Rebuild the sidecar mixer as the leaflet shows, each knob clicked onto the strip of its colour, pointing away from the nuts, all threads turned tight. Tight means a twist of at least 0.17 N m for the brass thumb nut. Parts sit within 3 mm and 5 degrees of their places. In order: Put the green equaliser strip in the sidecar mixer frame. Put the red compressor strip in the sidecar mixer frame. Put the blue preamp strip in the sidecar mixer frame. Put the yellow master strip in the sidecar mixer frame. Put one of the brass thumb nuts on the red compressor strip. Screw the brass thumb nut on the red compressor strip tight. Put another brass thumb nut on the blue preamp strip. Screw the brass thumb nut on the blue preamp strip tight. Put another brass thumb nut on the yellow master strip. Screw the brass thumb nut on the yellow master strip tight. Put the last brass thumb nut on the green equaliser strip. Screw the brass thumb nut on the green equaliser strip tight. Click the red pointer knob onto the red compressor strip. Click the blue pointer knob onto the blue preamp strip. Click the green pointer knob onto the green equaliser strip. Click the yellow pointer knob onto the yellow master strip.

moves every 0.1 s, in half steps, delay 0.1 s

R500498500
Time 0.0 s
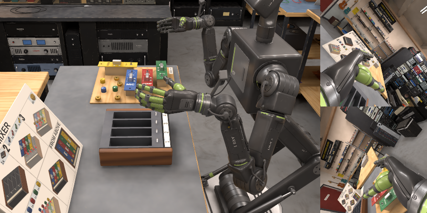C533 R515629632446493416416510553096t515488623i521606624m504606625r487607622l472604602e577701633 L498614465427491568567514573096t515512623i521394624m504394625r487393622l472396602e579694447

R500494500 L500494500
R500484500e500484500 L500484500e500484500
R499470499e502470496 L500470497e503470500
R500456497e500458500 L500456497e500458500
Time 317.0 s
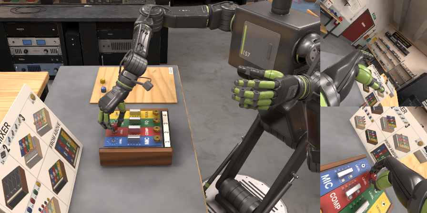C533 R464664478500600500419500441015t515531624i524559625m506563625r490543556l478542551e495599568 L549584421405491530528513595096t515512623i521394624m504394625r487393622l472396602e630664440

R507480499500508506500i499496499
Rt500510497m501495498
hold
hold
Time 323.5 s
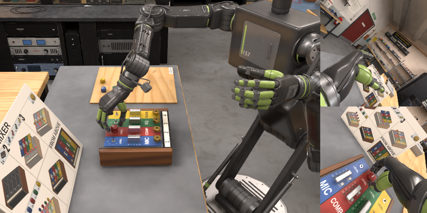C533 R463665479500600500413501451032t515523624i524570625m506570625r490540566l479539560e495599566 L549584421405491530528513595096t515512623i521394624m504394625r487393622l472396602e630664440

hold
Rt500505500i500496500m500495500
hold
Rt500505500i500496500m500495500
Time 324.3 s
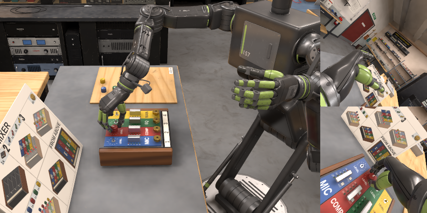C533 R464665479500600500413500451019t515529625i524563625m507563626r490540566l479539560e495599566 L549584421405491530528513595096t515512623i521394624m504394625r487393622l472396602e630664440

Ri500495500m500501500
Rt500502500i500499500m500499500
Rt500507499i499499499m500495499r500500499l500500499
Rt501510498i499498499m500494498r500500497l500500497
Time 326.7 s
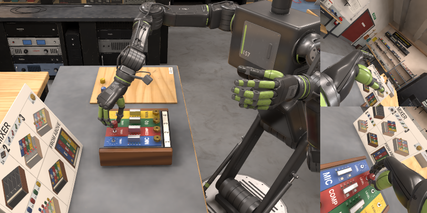C533 R463661479501600500424501435016t515529624i524560625m507561625r490543556l478542551e495598570 L549584421405491530528513595096t515512623i521394624m504394625r487393622l472396602e630664440

R504514502500502500500
R501510501
R501506501
hold
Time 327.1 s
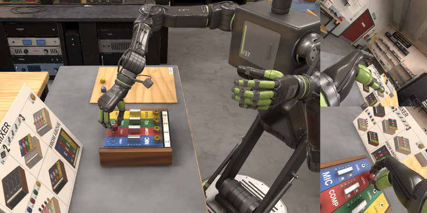C533 R464664479500600500423500436016t515529624i524561625m507561625r490543556l478542551e495599570 L549584421405491530528513595096t515512623i521394624m504394625r487393622l472396602e630664440

hold
hold
hold
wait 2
R504498502
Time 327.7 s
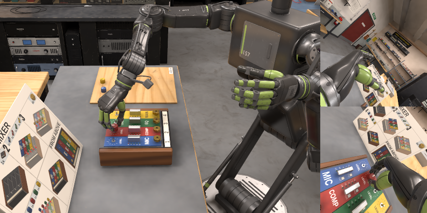C533 R464664479500600500423500436016t515529624i524561625m507561625r490543556l478542551e495600570 L549584421405491530528513595096t515512623i521394624m504394625r487393622l472396602e630664440

hold
hold
R503500503
R503504503
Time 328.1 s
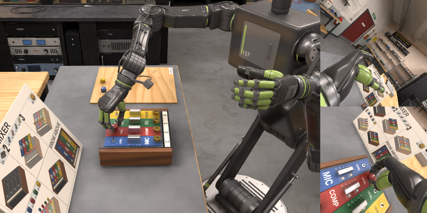C533 R464664479500600500423500436016t515530624i524561625m507561625r490543556l478542551e495600570 L549584421405491530528513595096t515512623i521394624m504394625r487393622l472396602e630664440

hold
hold
hold
Rt501507498i499497499m500496499
R504498502t500499500i500499500m500499500
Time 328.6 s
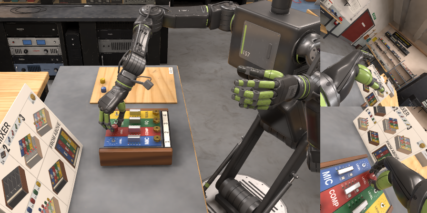C533 R464665479500600500423500436017t515530624i524561625m507561625r490543556l478542551e495600570 L549584421405491530528513595096t515512623i521394624m504394625r487393622l472396602e630664440

Rt500498500i500502500m500502500
R504494502t500496500i500504500m500504500
R504478502t500495500i500507500m500507500r500499502l500499501e501482499
R501464501t500497500m500507499r501497503l500499504
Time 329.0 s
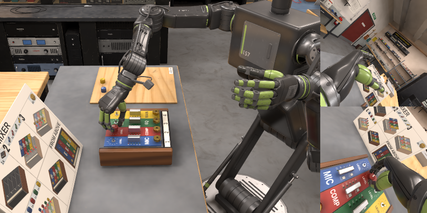C533 R464664479501600500423500436023t515527624i524564625m507565626r490543556l478542551e495600570 L549584421405491530528513595096t515512623i521394624m504394625r487393622l472396602e630664440

R501472501m500504499r500498506l500499503
R500486503m500501500r500499504l501499505
Rl501499504
Rt500505500i499495500m499496500r500500505l501499505
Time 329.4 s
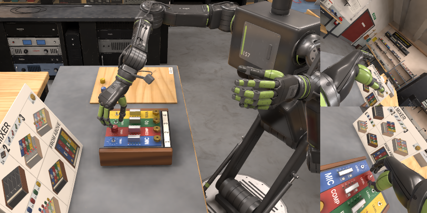C533 R464660479500600500423500436030t515524624i524569625m507570625r490540562l478540557e495597570 L549584421405491530528513595096t515512623i521394624m504394625r487393622l472396602e629664439

Rm499495500
Ri500495500m500495500
Rt500504500i500495500m500495500
Ri500495500m500495500
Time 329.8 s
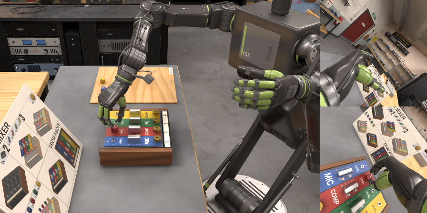C533 R464660479500600500423500436020t515529624i524563625m506565625r490540566l479539560e495597570 L549584421405491530528513595096t515512623i521394624m504394625r487393622l472396602e629664439

Rt500503500i500495500m500495500
Rt500503500i500495500m500495500
Rt500504500i500495500m500495500
Rt500504500i500495500m500495500
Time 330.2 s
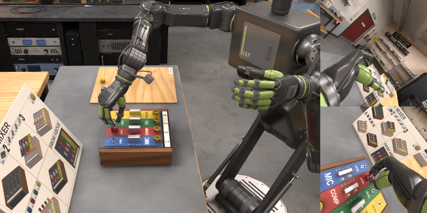C533 R464660479500600500423500436010t515533624i524557626m506559625r490540566l479539560e495597570 L549584421405491530528513595096t515512623i521394624m504394625r487393622l472396602e629664439

Rt500504500i500494500m500495500
Rt500504500m500495500
Rt500504500m500496500
R501500501t500504500m500497500
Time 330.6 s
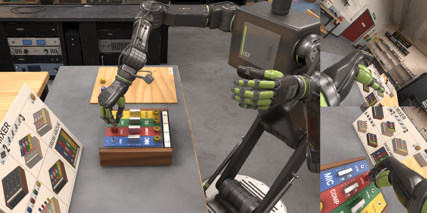C533 R464660479500600500423500436000t515538624i524551626m506552625r490540566l479539560e495597570 L549584421405491530528513595096t515512623i521394624m504394625r487393622l472396602e629664439

R501508501t499504500
R501514501t500501500i500499500
R501518501t500505498i499497498m500497498r500500499l500500499
R501514501t501510496i498494497m500495497r500500497l500500497
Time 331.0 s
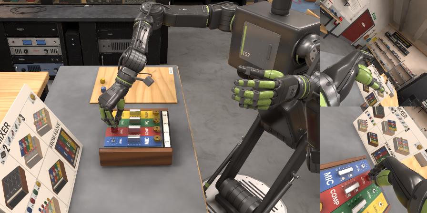C533 R464662478500600500423500436000t515540625i524551626m506550625r490540566l479539560e495598570 L549584421405491530528513595096t515512623i521394624m504394625r487393622l472396602e629664439

R504498504t501508497i499494498m500496499l501500497
R501484504m500497499
R500482503t500500499i500501500m500503500l501500500
Rt500490501i500512502m500513501r500500502l500500501
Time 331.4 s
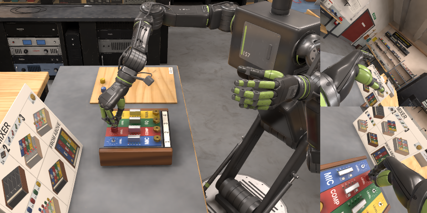C533 R464660478501600500423500436000t515541624i524549625m507549625r490540563l479539557e495598570 L549584421405491530528513595096t515512623i521394624m504394625r487393622l472396602e629664439

Rt500484501i500519501m500516501l500500502
Rt500484501m500517501r500500502
Ri500512499
Ri500506499r500500501
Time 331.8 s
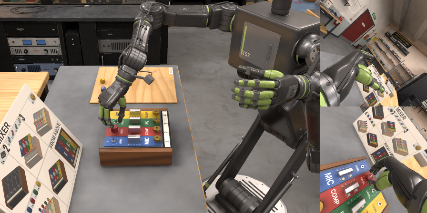C533 R464660479500600500423500436026t515526625i524566626m507567626r490540565l479539559e495597570 L549584421405491530528513595096t515512623i521394624m504394625r487393622l472396602e629664439

hold
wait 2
R501500501
R500516503
R500530503
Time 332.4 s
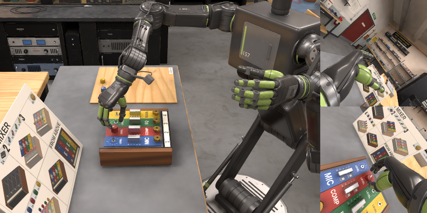C533 R464660478500600500423500436032t515523625i524571625m507570626r490540566l479539559e495597570 L549584421405491530528513595096t515512623i521394624m504394625r487393622l472396602e629664439

R501524501
hold
hold
Rt500506500i500495500m500494499
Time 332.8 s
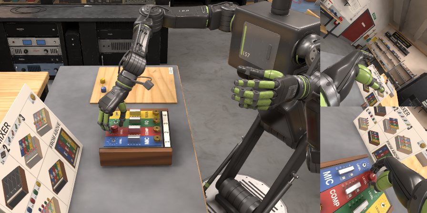C533 R464665478501600500423500436032t515523625i524571625m507570626r490540566l479539559e495600569 L549584421405491530528513595096t515512623i521394624m504394625r487393622l472396602e629664439

hold
Rt500506500i500495500m500494500
Rt500505500i500495500m500495500
Rt500505500i500495500m499500500
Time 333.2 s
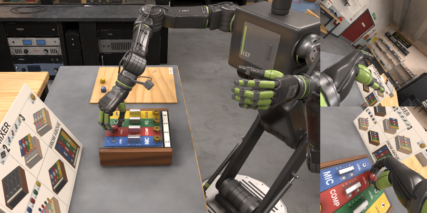C533 R464665478500600500423500436021t515529625i524565625m507564626r490540566l479539559e495600570 L549584421405491530528513595096t515512623i521394624m504394625r487393622l472396602e629664439

Rt499500500i500495500
Ri499495500
Rt500505498i499499499m500497499
Rt501512497i499498499m500495499r500501498l500500499
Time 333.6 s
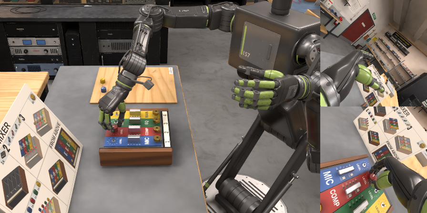C533 R464665478500600500423500436019t515529625i524561626m506565625r490540566l479539559e495600570 L549584421405491530528513595096t515512623i521394624m504394625r487393622l472396602e629664439

Rr500500497l500500497
Rt501511497i499496499m500495498r500500497
R500496503i499495498m500494497r500500497
R500494503m500493497r500500497l501501498
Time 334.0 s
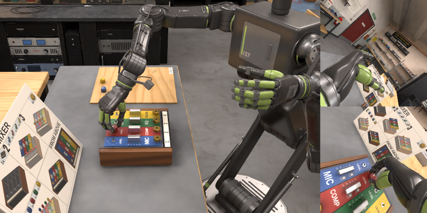C533 R464665478500600500423500436016t515532624i524562625m506565626r490540563l479539557e495600569 L549584421405491530528513595096t515512623i521394624m504394625r487393622l472396602e629664439

R501492501t501511497r500500497l501501498
R501492501r500500497l501501498
Rr500501497l500500498
hold
